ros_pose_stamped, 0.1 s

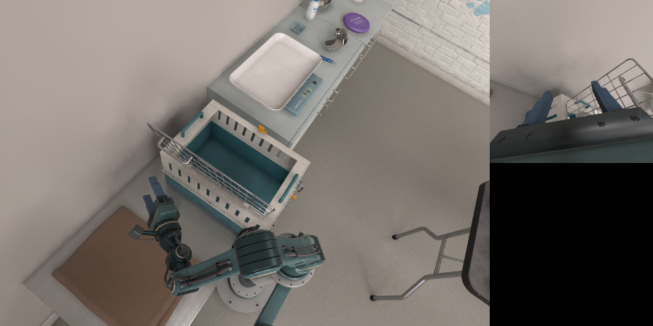R 473 135 461, 87 -45 -19, -2 -43 90, 73. Camera 193 289 1219, 13 -47 -87, -81 -56 17
pose: {position: {x: 0.4734, y: 0.1345, z: 0.4606}, orientation: {x: 0.726, y: 0.265, z: 0.432, w: 0.466}}
gripper: {position: 0.0728}

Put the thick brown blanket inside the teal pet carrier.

pose: {position: {x: 0.4683, y: 0.1661, z: 0.4062}, orientation: {x: 0.762, y: 0.241, z: 0.468, w: 0.376}}
gripper: {position: 0.0758}
